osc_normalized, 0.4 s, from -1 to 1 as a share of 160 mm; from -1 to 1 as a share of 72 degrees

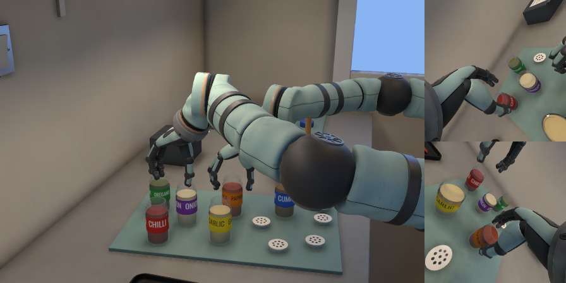R 646 101 77, 0 0 -100, 93 38 0, 56, tips 13 5 105, 20 73 105, 6 73 106. L 697 241 137, 0 0 -100, -100 0 0, 55, tips 12 -5 104, 20 -73 106, 5 -73 105. Base. Camera 162 933 530, 51 -79 -35, -84 -54 -1

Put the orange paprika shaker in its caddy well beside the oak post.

[0.000, 0.000, 0.000, 0.000, 0.000, 0.000, 0.21, 0.001, 0.085, 0.001, 0.000, -0.063, 0.001, 0.000, -0.067, 0.001, 0.000, 0.000, 0.000, 0.000, 0.000, 0.000, -0.36, 0.000, 0.000, 0.000, 0.000, 0.000, 0.000, 0.000, 0.000, 0.000, 0.000, 0.000, 0.000]
